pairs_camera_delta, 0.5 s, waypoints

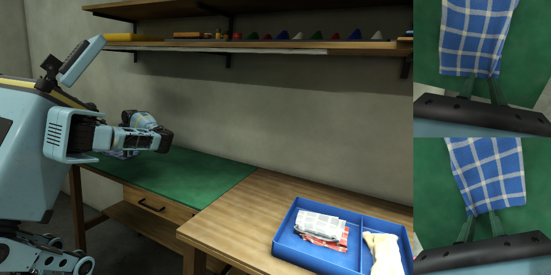R -423 87 1429, -15 94 32, 50 -21 84, 31. L -661 39 1553, 5 98 20, -50 20 -84, 31. Base. Camera 513, 5 -96 -27

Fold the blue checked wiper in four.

R: position x=-2 y=-39 z=-16 rotation rx=+0.6 ry=+1.3 rz=+1.3 | L: position x=+6 y=-38 z=-17 rotation rx=-0.8 ry=+2.1 rz=-0.1 | base forward=+0 left=+0 turn_left=+0.0
